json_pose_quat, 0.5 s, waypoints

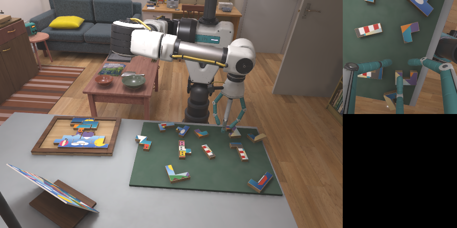R 387 117 67, 0 -1 -100, -99 15 0, 41, tips 0 -27 200, 23 14 199, -23 13 200. Base. Camera 1127 24 615, -81 -13 -58, -18 98 4
{"arm": {"position": [0.387, 0.117, 0.067], "rotation": [0.004, 0.652, -0.758, 0.002], "gripper": 0.041, "thumb": [0.000, -0.027, 0.200], "index": [0.023, 0.014, 0.199], "middle": [-0.023, 0.013, 0.200]}, "base": [0.000, 0.000, 0.000]}

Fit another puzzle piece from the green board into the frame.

{"arm": {"position": [0.374, 0.251, 0.056], "rotation": [-0.001, 0.572, -0.820, -0.001], "middle": [-0.023, 0.013, 0.199]}}
